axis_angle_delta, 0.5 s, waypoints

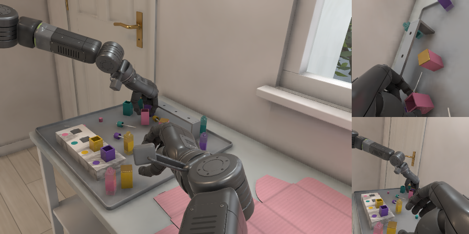R 431 -185 158, -9 71 -70, 66 57 50, 36, tips 15 21 124, 21 72 125, 4 72 125, -12 73 122, -28 75 109. L 684 152 53, 15 22 -96, -82 57 0, 12, tips 15 -27 124, 16 -64 125, 6 -44 66, -10 -41 58, -21 -40 53. Base. Camera 149 -551 472, 62 65 -44, 74 -68 5

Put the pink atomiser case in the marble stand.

right position: 0.0 0.0 0.0; gripper: 3.7; thumb: 0.0 0.0 0.0; index: 0.0 0.0 0.0; middle: 0.0 0.0 0.0; ring: 0.0 0.0 0.0; little: 0.0 0.0 0.0
left position: -8.6 1.5 3.7; rotation: -0.02 -0.01 1.00 13.7; gripper: 0.0; thumb: 0.2 -1.5 -0.4; index: 0.1 1.2 -0.4; middle: 0.0 -0.1 -0.3; ring: -0.1 -0.1 -0.2; little: 0.0 -0.1 -0.1
base: 0.0 0.0 0.0
